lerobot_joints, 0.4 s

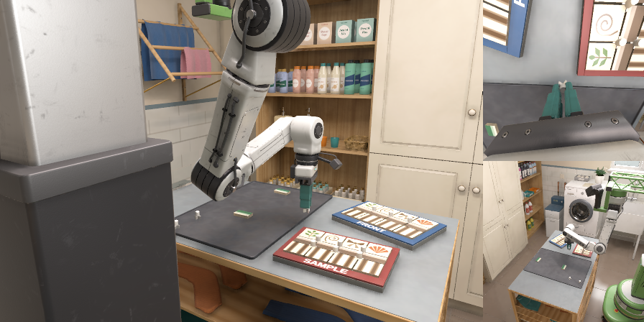R joints 91 -27 -93 109 -29 -109 -111, 682 78 82, -1 0 -100, -98 -22 1, 12. Torso joints 601. Base. Camera -271 -338 472, 80 55 -24, 56 -83 -2
{"j1.pos": 91.4, "j2.pos": -27.4, "j3.pos": -92.6, "j4.pos": 109.4, "j5.pos": -29.3, "j6.pos": -108.8, "j7.pos": -111.0, "grip.pos": 12, "t1.pos": 601.1, "forward.pos": 0.0, "left.pos": 0.0, "turn_left.pos": 0.0}

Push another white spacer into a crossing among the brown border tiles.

{"j1.pos": 121.3, "j2.pos": -34.6, "j3.pos": -105.1, "j4.pos": 95.2, "j5.pos": -34.4, "j6.pos": -103.0, "j7.pos": -130.8, "grip.pos": 7, "t1.pos": 601.1, "forward.pos": 0.0, "left.pos": -0.2, "turn_left.pos": 0.0}
